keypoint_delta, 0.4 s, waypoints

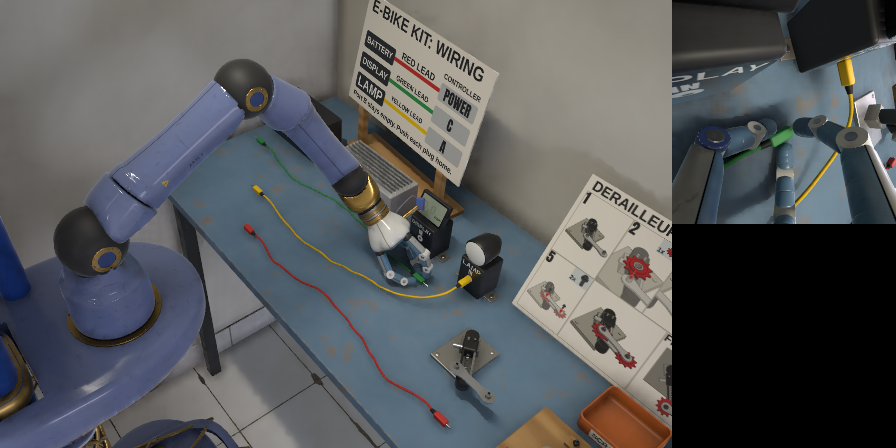R 180 1024 948, 59 73 -34, -17 -30 -94, 20, tips 0 -17 145, 16 9 146, -15 10 146. Base. Camera 1882, 1 68 73, 100 -1 0

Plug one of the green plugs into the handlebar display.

R500502500498498495500501504t500501500i498499500m500498500 B500500500
